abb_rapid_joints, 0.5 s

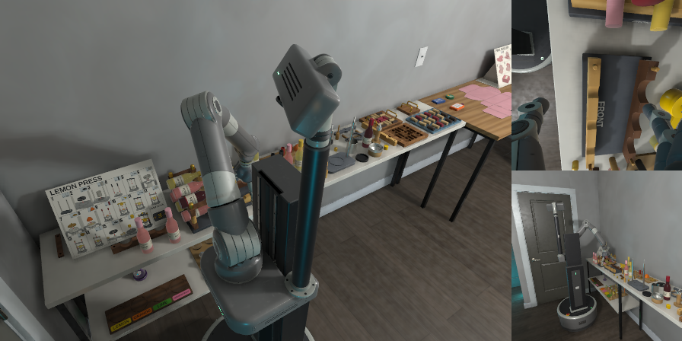R joints 93 37 -36 115 36 40 -81, -206 -455 894, -2 -15 -99, 1 -99 15, 148, tips 0 -87 176, 30 124 157, 0 84 178, -30 124 158. Torso joints 777. Base. Camera 313 567 1906, -39 -68 -62, -86 50 -1
MoveAbsJ [92.7,36.9,-35.8,114.7,36.4,39.9,-81.3], vmax, fine, tool0;
g_MoveTo 148.1;
Set_thumb [0.0,-87.1,176.4];
Set_index [30.3,124.1,157.3];
Set_middle [0.0,84.3,178.4];
Set_ring [-30.3,123.6,158.1];
Set_torso [776.7];
Set_base [0.0,0.0,0.0];

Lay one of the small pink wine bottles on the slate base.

MoveAbsJ [77.4,28.1,-46.9,118.1,24.5,44.6,-64.5], vmax, fine, tool0;
g_MoveTo 111.4;
Set_thumb [0.0,-71.6,176.4];
Set_index [30.3,124.3,157.1];
Set_middle [0.0,61.5,178.3];
Set_ring [-30.3,125.1,157.0];
